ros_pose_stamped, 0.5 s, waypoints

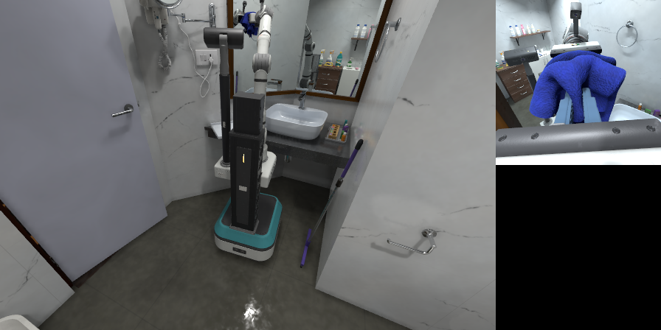R 567 206 1457, 77 62 -17, 62 -78 -1, 12. Base. Camera -1083 -277 1434, 80 23 -56, 30 -95 3
pose: {position: {x: 0.5670, y: 0.2060, z: 1.4571}, orientation: {x: -0.723, y: -0.249, z: -0.606, w: 0.217}}
gripper: {position: 0.0123}
base: {forward: 0.0000, left: 0.0000, turn_left: 0.000}

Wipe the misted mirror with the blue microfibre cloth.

pose: {position: {x: 0.5329, y: 0.2547, z: 1.4362}, orientation: {x: -0.724, y: -0.251, z: -0.604, w: 0.218}}
gripper: {position: 0.0066}
base: {forward: -0.0001, left: 0.0000, turn_left: 0.000}
